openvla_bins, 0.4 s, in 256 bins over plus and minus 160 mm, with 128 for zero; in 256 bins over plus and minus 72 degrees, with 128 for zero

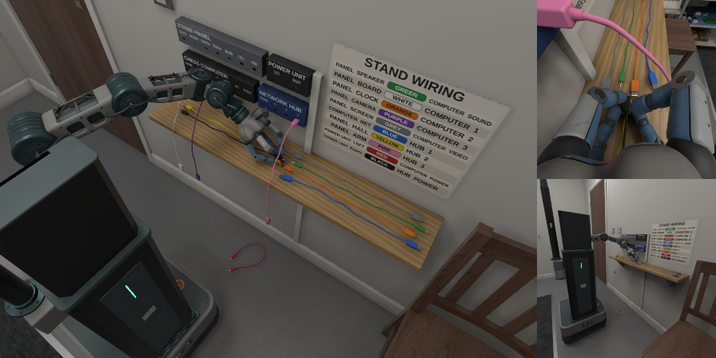R 29 -85 1181, 68 67 28, -73 66 19, 20, tips 0 -13 158, 21 0 124, 0 26 158, -26 0 158. Base. Camera 1693, 0 -61 -80

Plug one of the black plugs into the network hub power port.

121 126 131 126 134 131 32 128 128 128 128 128 128 128 128 128 128 128 127 128 128 128
